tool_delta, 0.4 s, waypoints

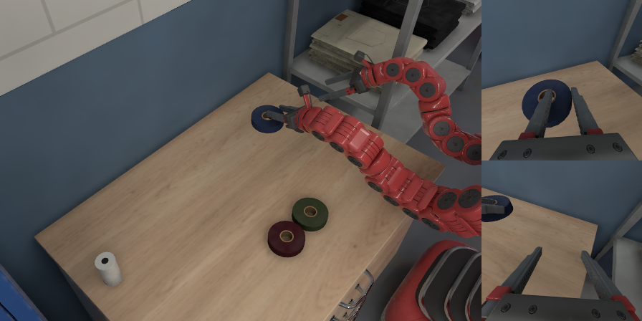R 276 888 1116, -77 57 30, 36 0 93, 80. L 106 867 987, -49 46 74, 84 0 55, 38. Camera 1009, 0 74 67, 100 0 0

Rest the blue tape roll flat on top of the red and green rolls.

R500501500499499500500 L461462401501499499491
